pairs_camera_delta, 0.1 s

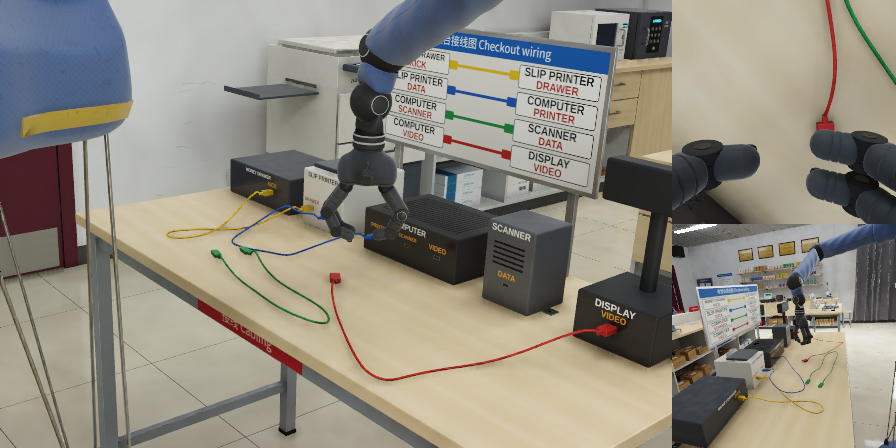R 52 27 1639, -4 95 32, -99 -7 9, 33, tips 0 -28 159, 15 27 160, -15 27 160. Base. Camera 1426, 4 -95 -31

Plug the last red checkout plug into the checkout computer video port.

position x=-35 y=+12 z=+33 rotation rx=+0.1 ry=-3.8 rz=-1.2 grip=-1 thumb thumb_x=+0 thumb_y=+0 thumb_z=+1 index index_x=+0 index_y=+0 index_z=+0 middle middle_x=+0 middle_y=+0 middle_z=+0 | base forward=+0 left=+0 turn_left=+0.0
